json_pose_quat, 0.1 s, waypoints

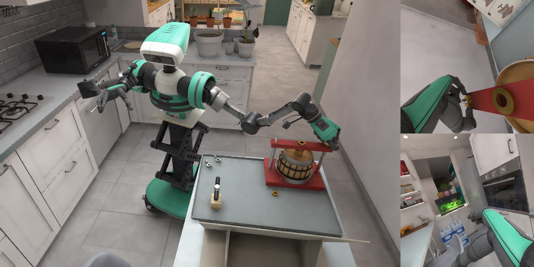R 468 16 315, 59 68 -44, 81 -49 32, 96, tips 15 -12 123, 21 106 124, 4 106 125, -13 107 122, -28 104 102. L 158 841 198, -43 38 -82, -65 -76 -1, 18, tips 16 -23 107, 17 -69 107, 6 -44 66, -10 -42 58, -21 -40 52. Base. Camera 1086 733 826, -71 -37 -59, -46 89 0
{"right": {"position": [0.468, 0.016, 0.315], "rotation": [0.132, -0.693, -0.487, -0.515], "gripper": 0.096, "thumb": [0.015, -0.012, 0.123], "index": [0.021, 0.106, 0.124], "middle": [0.004, 0.106, 0.125], "ring": [-0.013, 0.107, 0.122], "little": [-0.028, 0.104, 0.102]}, "left": {"position": [0.158, 0.841, 0.198], "rotation": [0.109, -0.896, 0.327, 0.280], "gripper": 0.018, "thumb": [0.016, -0.023, 0.107], "index": [0.017, -0.069, 0.107], "middle": [0.006, -0.044, 0.066], "ring": [-0.010, -0.042, 0.058], "little": [-0.021, -0.040, 0.052]}, "base": [0.000, 0.000, 0.000]}

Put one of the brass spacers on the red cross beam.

{"right": {"position": [0.469, 0.016, 0.315]}, "left": {"position": [0.158, 0.842, 0.211], "rotation": [0.110, -0.896, 0.327, 0.281], "gripper": 0.025, "thumb": [0.016, -0.020, 0.107], "index": [0.017, -0.074, 0.107], "middle": [0.006, -0.044, 0.072], "ring": [-0.010, -0.041, 0.064], "little": [-0.021, -0.040, 0.054]}, "base": [0.000, 0.000, -0.001]}
